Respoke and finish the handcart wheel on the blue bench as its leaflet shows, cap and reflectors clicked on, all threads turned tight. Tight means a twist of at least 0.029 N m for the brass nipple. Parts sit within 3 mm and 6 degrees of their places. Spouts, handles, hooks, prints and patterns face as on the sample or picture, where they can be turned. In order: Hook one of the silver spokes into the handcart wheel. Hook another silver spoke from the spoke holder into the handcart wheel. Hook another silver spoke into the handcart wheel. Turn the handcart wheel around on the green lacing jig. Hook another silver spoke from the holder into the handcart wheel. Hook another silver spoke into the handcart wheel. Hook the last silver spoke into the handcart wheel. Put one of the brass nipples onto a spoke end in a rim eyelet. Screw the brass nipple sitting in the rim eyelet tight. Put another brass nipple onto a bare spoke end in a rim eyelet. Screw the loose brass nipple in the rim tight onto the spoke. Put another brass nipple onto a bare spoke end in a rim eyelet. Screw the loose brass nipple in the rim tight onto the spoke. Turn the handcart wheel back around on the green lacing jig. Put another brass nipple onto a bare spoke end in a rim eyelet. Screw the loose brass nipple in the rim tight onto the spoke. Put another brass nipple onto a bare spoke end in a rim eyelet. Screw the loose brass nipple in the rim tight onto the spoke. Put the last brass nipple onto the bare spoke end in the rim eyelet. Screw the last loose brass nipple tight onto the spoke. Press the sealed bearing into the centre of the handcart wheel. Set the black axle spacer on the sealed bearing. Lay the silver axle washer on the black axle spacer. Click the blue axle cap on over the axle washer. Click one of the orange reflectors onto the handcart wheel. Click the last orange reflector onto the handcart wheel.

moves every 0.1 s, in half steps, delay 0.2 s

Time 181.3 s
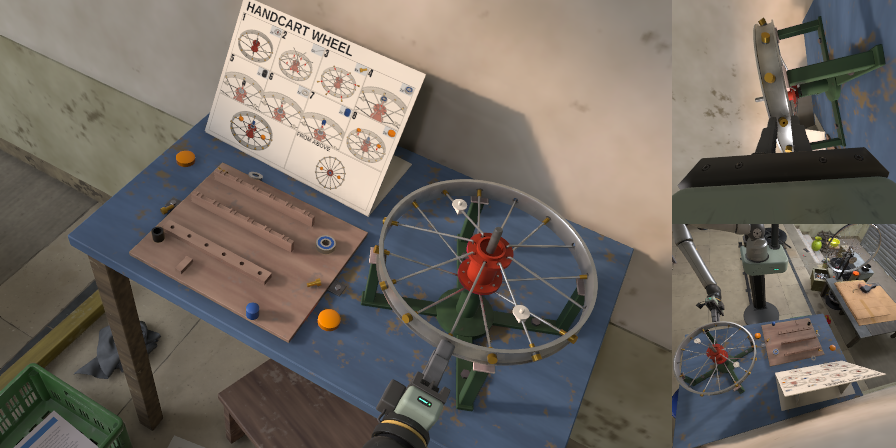C549 R560703369545500589497600502019e521634260

R502500501457502410500e501472540
R502500501457502410500
R500500500457500410500
R500500500456500412500
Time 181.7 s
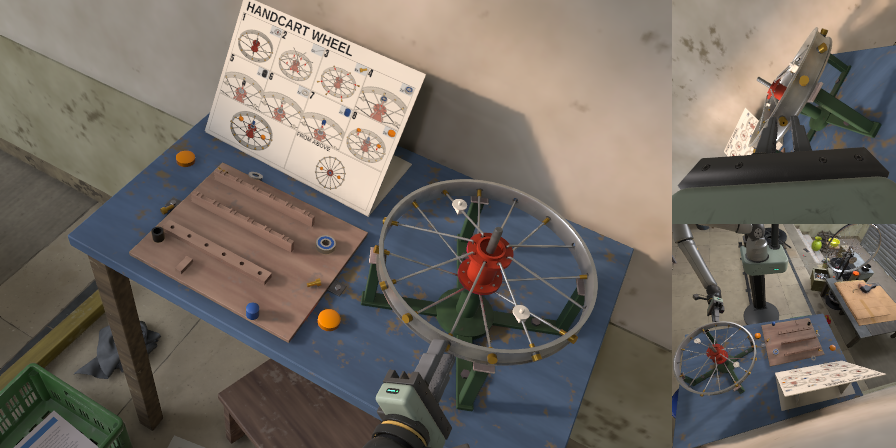C549 R560703369545500589559575470019e521627269

R500500500456500412500
R499500502457500410500
R500500500457500410500e497484539
R500500500457500410500
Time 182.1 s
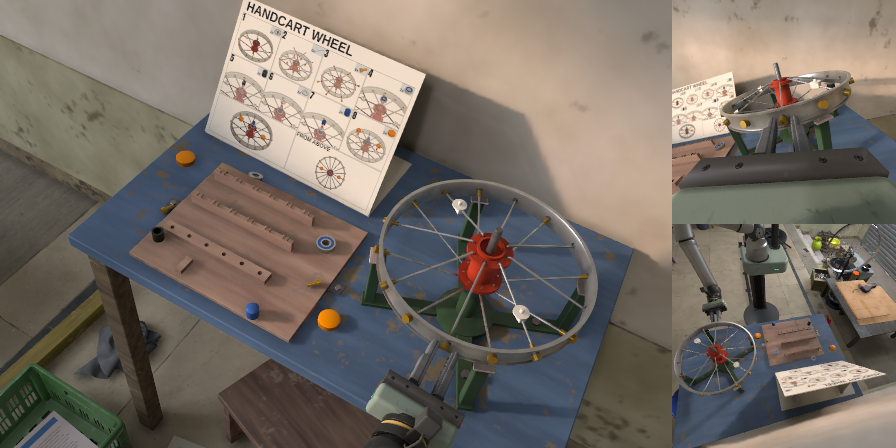C549 R560703369545500589589508455019e521621280

R500500500457500410500
R500500503457500410500
R500500500456500412500
R500500500457502410500
